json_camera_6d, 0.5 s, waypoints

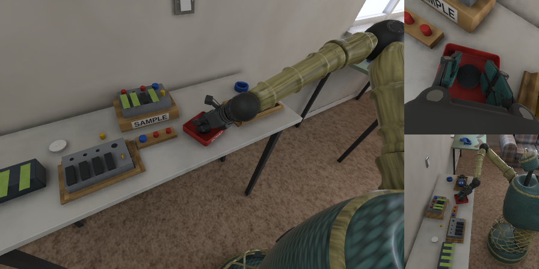R 4 -49 765, -52 14 84, 70 -49 52, 51. Base. Camera 568, 5 -68 -73
{"arm": {"position": [0.004, -0.049, 0.765], "rotation": [-0.486, -0.860, -0.158, 0.699, -0.491, 0.520], "gripper": 0.051}, "base": [0.000, 0.000, 0.000]}

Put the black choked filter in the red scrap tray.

{"arm": {"position": [0.004, -0.046, 0.768], "rotation": [-0.486, -0.860, -0.159, 0.699, -0.491, 0.519], "gripper": 0.068}, "base": [0.000, 0.000, 0.000]}
